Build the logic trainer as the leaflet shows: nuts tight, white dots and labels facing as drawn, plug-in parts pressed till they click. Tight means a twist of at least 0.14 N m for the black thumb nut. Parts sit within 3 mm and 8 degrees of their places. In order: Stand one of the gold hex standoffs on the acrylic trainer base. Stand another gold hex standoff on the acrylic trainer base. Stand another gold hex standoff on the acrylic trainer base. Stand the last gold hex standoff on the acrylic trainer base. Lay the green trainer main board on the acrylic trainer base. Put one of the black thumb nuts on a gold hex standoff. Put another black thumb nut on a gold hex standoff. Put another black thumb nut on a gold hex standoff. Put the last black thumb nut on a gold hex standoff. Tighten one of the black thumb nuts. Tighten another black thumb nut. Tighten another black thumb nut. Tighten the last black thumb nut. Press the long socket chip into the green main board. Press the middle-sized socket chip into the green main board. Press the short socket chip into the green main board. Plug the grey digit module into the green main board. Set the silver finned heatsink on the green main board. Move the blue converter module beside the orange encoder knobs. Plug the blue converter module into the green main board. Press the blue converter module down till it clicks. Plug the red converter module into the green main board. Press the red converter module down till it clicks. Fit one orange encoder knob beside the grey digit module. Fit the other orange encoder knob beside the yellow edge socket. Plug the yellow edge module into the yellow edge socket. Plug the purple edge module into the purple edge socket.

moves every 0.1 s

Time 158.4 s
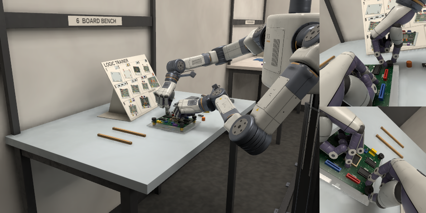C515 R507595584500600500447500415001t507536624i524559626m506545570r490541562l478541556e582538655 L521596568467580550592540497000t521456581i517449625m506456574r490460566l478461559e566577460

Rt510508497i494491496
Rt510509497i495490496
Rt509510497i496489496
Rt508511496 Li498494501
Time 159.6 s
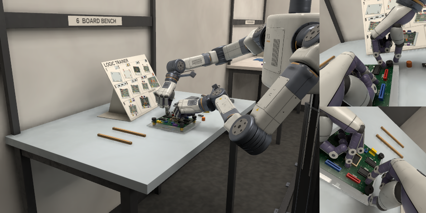C515 R507595584500600500447500415006t503532625i529562626m506545570r490541562l478541556e582538655 L521596568467580550592540497000t521456581i517449625m506456574r490460566l478461559e566577460

Rt500509499i500492498
Rt507511499i495489498
Rt509511499i494489497
Rt509506500i495492498
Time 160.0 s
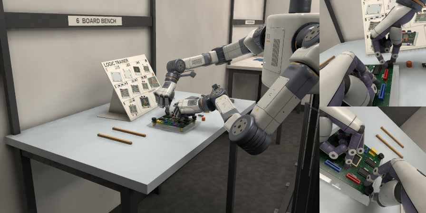C515 R507595584500600500447500415000t504538624i527557626m506545570r490541562l478541556e582538655 L521596568467580550592540497000t521456581i517449625m506456574r490460566l478461559e566577460

Rt509506499i495492497
Rt509506498
Rt510507497i495492496
Rt510507497i494491496
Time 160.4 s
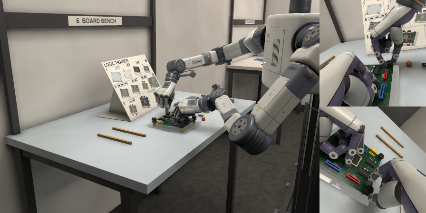C515 R507595584500600500447500415002t507535624i524560626m506545570r490541562l478541556e582538655 L521596568467580550592540497000t521456581i517449625m506456574r490460566l478461559e566577460

Rt511508497i494491496
Ri495489496
Rt509511496
hold
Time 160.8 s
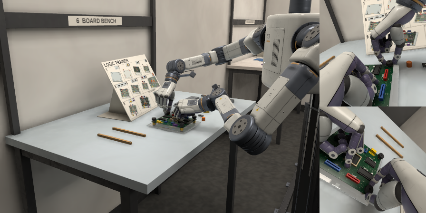C515 R507595584500600500447500415005t514533624i516562626m506545570r490541562l478541556e582538655 L521596568467580550592540497000t521456581i517449625m506456574r490460566l478461559e566577460

Rt503498500i499501500
Rt502495500i499504500
Rt501495500i500504500
Rt495498500i504502500
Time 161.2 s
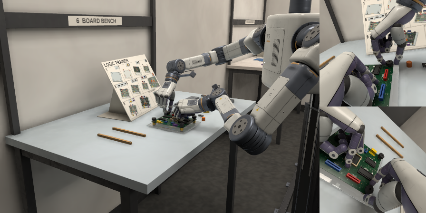C515 R507595584500600500447500415012t516528624i515565626m507545570r490541562l478541556e582538655 L521596568467580550592540497000t521456581i517449625m506456574r490460566l478461559e566577460

Rt489502500i510499500
Rt486506500i513495500
Rt490507500i510493500
Rt497508500i503492499 Li499494501
